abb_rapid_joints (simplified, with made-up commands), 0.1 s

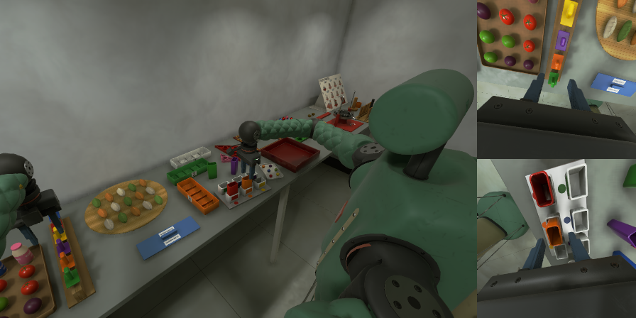R joints 62 62 -57 136 86 -104 7, 541 -266 919, 0 0 -100, 88 -47 0, 46. L joints 98 50 -92 88 -85 94 16, 870 352 1002, 0 0 -100, -37 -93 0, 46. Torso joints 573. Base. Camera 227 491 1515, 36 -76 -54, -90 -44 2
T_ROB_R: MoveAbsJ [62.2,62.2,-57.2,135.8,86.2,-104.3,7.5], v10, fine, tool0;
T_ROB_R: g_MoveTo 46.3;
T_ROB_L: MoveAbsJ [98.3,49.6,-92.1,87.7,-85.1,94.1,16.3], v10, fine, tool0;
T_ROB_L: g_MoveTo 46.3;
Set_torso [573.2];
Set_base [0.0,0.0,0.0];

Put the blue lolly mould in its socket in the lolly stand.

T_ROB_R: MoveAbsJ [63.9,65.1,-55.4,133.9,89.2,-105.0,4.1], v300, fine, tool0;
Set_base [-0.1,0.0,0.0];
